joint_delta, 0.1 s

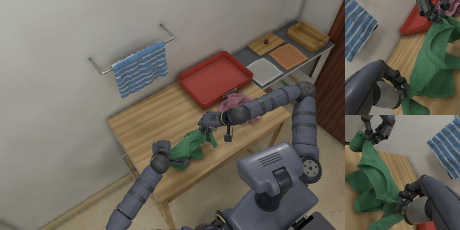R joints 110 45 -89 128 74 -66 50, 460 -62 994, 17 1 -99, 77 62 14, 0, tips 15 45 122, 23 59 125, 3 59 125, -13 53 122, -28 54 109. L joints 112 62 -93 130 78 -61 37, 470 156 984, 16 -1 -99, -81 58 -14, 0, tips 17 -45 122, 22 -57 126, 5 -53 125, -13 -49 122, -28 -51 109. Torso joints 562. Base. Camera -82 372 2099, 52 -26 -81, -54 -84 -8

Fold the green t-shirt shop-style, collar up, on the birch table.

R511496507495513487497500t505534479i497476489m502488494r500500500l500500500 L506503505506502494501500t504466479i497526487m500511494r500500500l501499499 B500500500
